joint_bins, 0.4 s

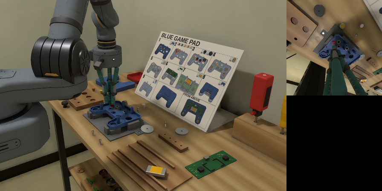R joints 22 -66 31 116 -10 37 -49, 447 172 65, 0 0 -100, 99 -11 0, 13. Torso joints 694. Base. Camera 13 -639 486, 54 74 -41, 81 -59 0

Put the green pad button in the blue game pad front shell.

128 128 129 128 128 127 128 18 128 128 128 128
